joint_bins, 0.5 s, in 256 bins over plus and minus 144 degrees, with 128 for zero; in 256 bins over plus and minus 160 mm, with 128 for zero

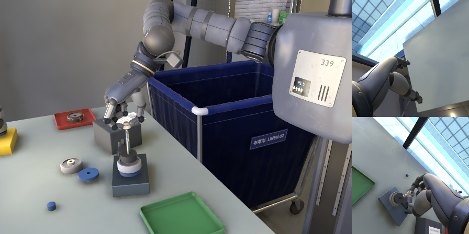R joints 114 53 -111 120 66 -67 73, 526 -194 158, 0 0 -100, 100 2 0, 6, tips 18 32 106, 18 61 108, 6 45 64, -10 42 58, -22 41 52. L joints 41 64 -6 122 67 -103 31, 466 362 229, 0 0 -100, -100 0 0, 96, tips 15 12 123, 21 -106 124, 4 -106 125, -13 -107 122, -28 -104 102. Torso joints 632. Base. Camera 764 430 465, -48 -79 -39, -85 52 -1

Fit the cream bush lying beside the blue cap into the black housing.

127 128 128 128 127 128 129 0 128 128 128 128 128 128 128 128 128 128 128 128 128 128 128 128 128 128 128 128 128 128 255 128 128 128 128 128 128 128 128 128 128 128 128 128 128 128 128 128 128 128
